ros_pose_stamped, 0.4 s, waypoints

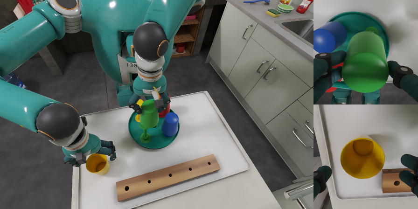R 485 -237 126, 1 1 -100, 0 100 1, 88, tips 0 -53 146, 12 52 147, -12 52 147. L 404 -35 221, 0 0 -100, 0 -100 0, 49, tips 0 34 145, 12 -32 147, -12 -33 147. Base. Camera 683 -112 628, -57 20 -80, 28 96 4
right_pose: {position: {x: 0.4849, y: -0.2375, z: 0.1255}, orientation: {x: 0.001, y: 1.000, z: 0.007, w: 0.003}}
right_gripper: {position: 0.0882}
right_thumb: {thumb_x: 0.0000, thumb_y: -0.0532, thumb_z: 0.1458}
right_index: {index_x: 0.0115, index_y: 0.0523, index_z: 0.1467}
right_middle: {middle_x: -0.0115, middle_y: 0.0520, middle_z: 0.1467}
left_pose: {position: {x: 0.4038, y: -0.0353, z: 0.2209}, orientation: {x: 1.000, y: 0.000, z: 0.000, w: 0.002}}
left_gripper: {position: 0.0488}
left_thumb: {thumb_x: 0.0000, thumb_y: 0.0337, thumb_z: 0.1453}
left_index: {index_x: 0.0115, index_y: -0.0316, index_z: 0.1467}
left_middle: {middle_x: -0.0115, middle_y: -0.0328, middle_z: 0.1466}
base: {forward: 0.0000, left: 0.0000, turn_left: 0.000}

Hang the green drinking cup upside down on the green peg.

right_pose: {position: {x: 0.4848, y: -0.2375, z: 0.1255}, orientation: {x: 0.001, y: 1.000, z: 0.007, w: 0.002}}
right_gripper: {position: 0.0888}
right_thumb: {thumb_x: 0.0000, thumb_y: -0.0533, thumb_z: 0.1458}
right_index: {index_x: 0.0115, index_y: 0.0527, index_z: 0.1466}
right_middle: {middle_x: -0.0115, middle_y: 0.0517, middle_z: 0.1467}
left_pose: {position: {x: 0.4082, y: -0.0526, z: 0.1800}, orientation: {x: 1.000, y: -0.001, z: 0.000, w: 0.003}}
left_gripper: {position: 0.0341}
left_thumb: {thumb_x: 0.0000, thumb_y: 0.0238, thumb_z: 0.1429}
left_index: {index_x: 0.0115, index_y: -0.0237, index_z: 0.1455}
left_middle: {middle_x: -0.0115, middle_y: -0.0240, middle_z: 0.1457}
base: {forward: -0.0006, left: -0.0001, turn_left: 0.000}
